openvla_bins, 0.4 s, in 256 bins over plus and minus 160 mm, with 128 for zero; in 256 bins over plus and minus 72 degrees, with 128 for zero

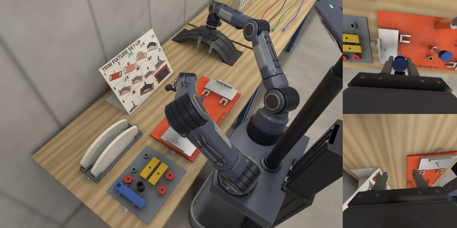R 194 -388 1388, -24 82 52, 81 46 -36, 70. L 62 8 1092, 0 60 80, 58 -65 49, 37. Base. Camera 1046, -1 -60 -80

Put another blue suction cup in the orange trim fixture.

128 128 128 128 128 128 162 194 84 163 128 128 128 0 128 128 128
